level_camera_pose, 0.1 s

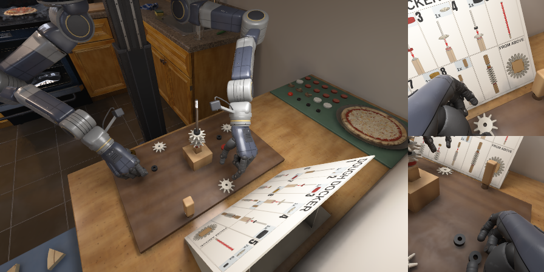R -208 547 365, 31 91 26, 65 0 -76, 20, tips 17 22 106, 17 71 108, 6 44 74, -10 40 66, -22 39 60. L 85 478 319, -35 91 -21, -51 0 86, 31, tips 15 -15 125, 15 -78 126, 6 -44 74, -10 -40 66, -21 -39 59. Base. Camera 584, 1 72 69, 100 -2 0
R448637341531591526565500424020t500500500i500500500m500500500r500500500l500500500 L521620330465591479449500586031t500500500i500500500m500500500r500500500l500500500 B500500500

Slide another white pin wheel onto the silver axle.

Rt499499500i500499500m500501500r500500499l500500499 L522628327466591478446500584031
